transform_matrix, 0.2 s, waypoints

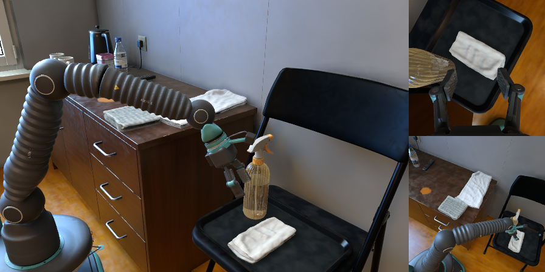R 626 -341 623, 37 -37 -85, -71 -70 -1, 68. Camera 181 -992 1127, 41 82 -41, 89 -45 0
matrix: 0.594 -0.712 0.375 0.626 -0.607 -0.702 -0.372 -0.341 0.528 -0.006 -0.849 0.623; gripper: 0.068

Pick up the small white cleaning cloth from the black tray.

matrix: 0.593 -0.711 0.378 0.643 -0.604 -0.703 -0.376 -0.372 0.533 -0.005 -0.846 0.584
